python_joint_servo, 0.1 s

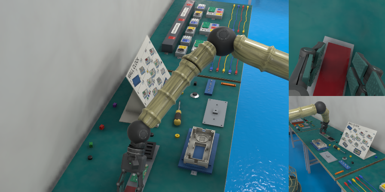R joints 103 2 56 85 -39 -32 127, 700 313 42, -13 56 -82, 97 23 0, 52. Torso joints 617. Base. Camera 227 1042 1105, 40 -71 -58, -87 -49 0
arm.servo_j([1.806, 0.035, 0.984, 1.488, -0.686, -0.556, 2.225])
arm.gripper.move(0.052)
torso.move(0.617)
base.move(0.000, 0.000, 0.000)

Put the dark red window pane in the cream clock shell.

arm.servo_j([1.806, 0.035, 0.984, 1.488, -0.685, -0.557, 2.224])
arm.gripper.move(0.039)
